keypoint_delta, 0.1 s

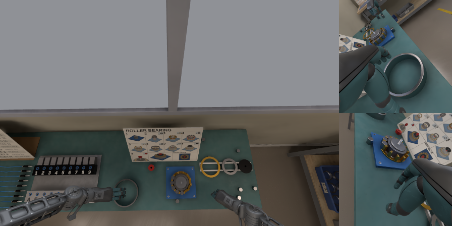R 271 971 -138, -1 100 -1, -82 -1 57, 23, tips 15 20 124, 15 73 125, 6 44 74, -10 40 66. L -321 932 -118, 0 100 0, -100 0 -2, 96, tips 15 30 113, 21 -123 113, 4 -123 114, -13 -124 111. Base. Head 0 69. Camera 1031, 0 93 36, 100 0 0

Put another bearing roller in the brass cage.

R561507494500500497505501504t500500500i500500500m500500500r500500500 L500500500500500501500500501t500500500i500500500 B500500500
